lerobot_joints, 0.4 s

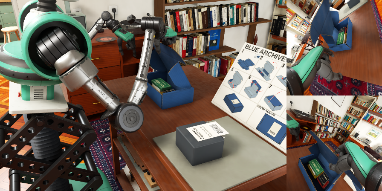R joints 41 18 -15 128 43 -86 15, 503 -45 987, 20 38 -90, 80 47 37, 19, tips 15 23 124, 15 72 126, 6 43 73, -10 40 65, -22 39 59. L joints 23 31 12 123 64 -99 -38, 464 257 881, 15 1 -99, -53 84 -7, 45, tips 15 -6 124, 15 -87 125, 7 -44 74, -10 -40 66, -21 -39 59. Torso joints 181. Base. Camera -4 -962 1298, 37 81 -46, 91 -42 -2
{"right_j1.pos": 40.8, "right_j2.pos": 18.1, "right_j3.pos": -15.1, "right_j4.pos": 128.2, "right_j5.pos": 42.8, "right_j6.pos": -85.7, "right_j7.pos": 15.0, "right_grip.pos": 20, "right_thumb_x.pos": 14.8, "right_thumb_y.pos": 23.4, "right_thumb_z.pos": 124.4, "right_index_x.pos": 14.5, "right_index_y.pos": 72.3, "right_index_z.pos": 125.6, "right_middle_x.pos": 6.2, "right_middle_y.pos": 42.7, "right_middle_z.pos": 72.6, "right_ring_x.pos": -9.7, "right_ring_y.pos": 40.1, "right_ring_z.pos": 65.5, "right_little_x.pos": -21.6, "right_little_y.pos": 38.7, "right_little_z.pos": 59.5, "left_j1.pos": 22.6, "left_j2.pos": 30.9, "left_j3.pos": 12.2, "left_j4.pos": 122.6, "left_j5.pos": 64.3, "left_j6.pos": -98.6, "left_j7.pos": -38.1, "left_grip.pos": 47, "left_thumb_x.pos": 15.1, "left_thumb_y.pos": -5.7, "left_thumb_z.pos": 124.2, "left_index_x.pos": 14.8, "left_index_y.pos": -87.3, "left_index_z.pos": 125.3, "left_middle_x.pos": 6.5, "left_middle_y.pos": -43.7, "left_middle_z.pos": 74.0, "left_ring_x.pos": -9.6, "left_ring_y.pos": -40.1, "left_ring_z.pos": 65.7, "left_little_x.pos": -20.9, "left_little_y.pos": -38.9, "left_little_z.pos": 59.3, "t1.pos": 181.4, "forward.pos": 0.0, "left.pos": 0.0, "turn_left.pos": 0.0}

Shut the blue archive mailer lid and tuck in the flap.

{"right_j1.pos": 39.8, "right_j2.pos": 18.9, "right_j3.pos": -14.0, "right_j4.pos": 128.1, "right_j5.pos": 49.5, "right_j6.pos": -90.0, "right_j7.pos": 14.1, "right_grip.pos": 16, "right_thumb_x.pos": 15.1, "right_thumb_y.pos": 23.7, "right_thumb_z.pos": 124.8, "right_index_x.pos": 16.0, "right_index_y.pos": 62.6, "right_index_z.pos": 124.5, "right_middle_x.pos": 5.7, "right_middle_y.pos": 43.4, "right_middle_z.pos": 74.0, "right_ring_x.pos": -10.6, "right_ring_y.pos": 40.0, "right_ring_z.pos": 66.9, "right_little_x.pos": -21.4, "right_little_y.pos": 38.7, "right_little_z.pos": 59.5, "left_j1.pos": 22.5, "left_j2.pos": 30.9, "left_j3.pos": 12.2, "left_j4.pos": 122.6, "left_j5.pos": 64.3, "left_j6.pos": -98.6, "left_j7.pos": -38.1, "left_grip.pos": 46, "left_thumb_x.pos": 15.0, "left_thumb_y.pos": -5.8, "left_thumb_z.pos": 124.3, "left_index_x.pos": 14.4, "left_index_y.pos": -87.4, "left_index_z.pos": 125.5, "left_middle_x.pos": 6.5, "left_middle_y.pos": -43.7, "left_middle_z.pos": 73.4, "left_ring_x.pos": -9.6, "left_ring_y.pos": -40.0, "left_ring_z.pos": 65.7, "left_little_x.pos": -20.6, "left_little_y.pos": -39.0, "left_little_z.pos": 59.5, "t1.pos": 181.5, "forward.pos": 0.1, "left.pos": 0.0, "turn_left.pos": 0.0}
